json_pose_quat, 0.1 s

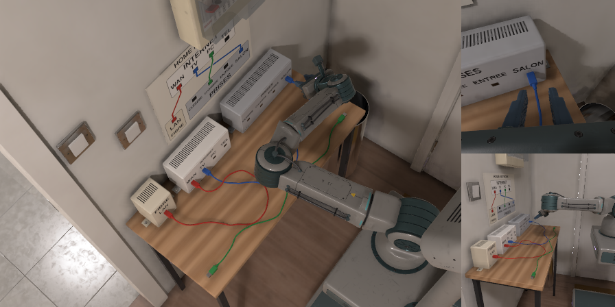R 612 -287 93, 75 -19 -63, -25 -97 0, 30. Base. Camera 4 608 1574, 37 -32 -87, -77 -63 -10
{"arm": {"position": [0.612, -0.287, 0.093], "rotation": [0.053, 0.897, -0.116, 0.424], "gripper": 0.030}, "base": [0.000, 0.000, 0.000]}

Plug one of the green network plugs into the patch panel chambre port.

{"arm": {"position": [0.592, -0.284, 0.096], "rotation": [0.084, 0.886, -0.187, 0.415]}}
